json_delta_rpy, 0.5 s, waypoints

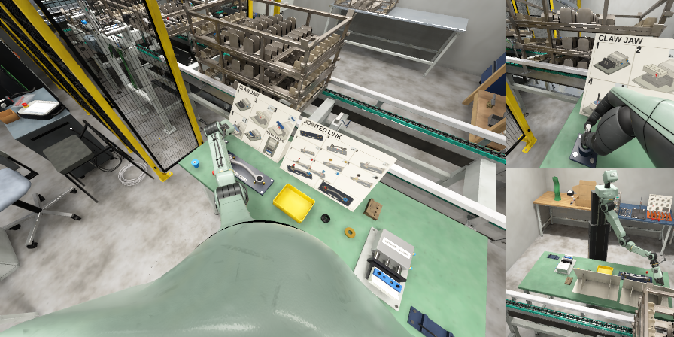R 828 311 945, 27 43 -86, 85 -53 1, 0, tips 19 43 148, 22 69 150, 8 52 82, -13 49 73. Base. Camera 102 11 1674, 57 8 -82, 14 -99 0

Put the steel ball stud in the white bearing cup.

{"arm": {"position": {"x": 0.0, "y": 0.0, "z": 33.2}, "rotation": {"roll": 0.0, "pitch": 0.0, "yaw": 0.1}, "thumb": {"thumb_x": 3.5, "thumb_y": 15.6, "thumb_z": -5.1}, "index": {"index_x": 1.5, "index_y": -15.5, "index_z": -5.7}, "middle": {"middle_x": 0.8, "middle_y": 1.2, "middle_z": -6.2}, "ring": {"ring_x": 0.0, "ring_y": 1.9, "ring_z": -5.0}}}
